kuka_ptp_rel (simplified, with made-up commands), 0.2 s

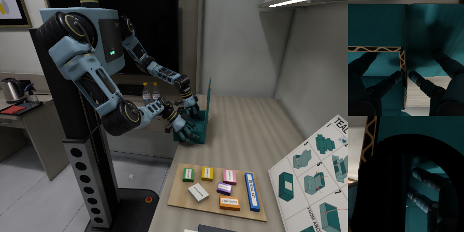R joints 30 13 -86 86 -17 -79 7, 444 -10 882, 73 -11 -67, 15 99 1, 28, tips 19 -28 130, 19 17 128, -19 6 130, -19 -16 130. L joints 12 42 -44 102 26 -63 -54, 453 213 873, 37 -5 -93, 15 99 0, 88, tips 18 50 130, 19 -54 130, -19 -12 129, -19 12 129. Torso joints 864. Base. Camera 420 -767 1389, -9 88 -46, 100 8 -2

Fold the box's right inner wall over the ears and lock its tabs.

R: PTP_REL {A1 0.02, A2 0.26, A3 0.08, A4 0.61, A5 0.04, A6 -0.28, A7 -0.18}
R: GRIP(46.0)
R: SET_thumb({thumb_x 0.0, thumb_y -4.1, thumb_z 1.0})
R: SET_index({index_x 0.0, index_y 11.5, index_z 1.1})
R: SET_middle({middle_x 0.0, middle_y 27.2, middle_z 2.0})
R: SET_ring({ring_x 0.0, ring_y -19.2, ring_z 2.1})
L: PTP_REL {A1 0.08, A2 0.33, A3 0.17, A4 0.96, A5 0.18, A6 -0.78, A7 0.22}
L: GRIP(61.0)
L: SET_index({index_x 0.0, index_y 1.7, index_z -0.7})
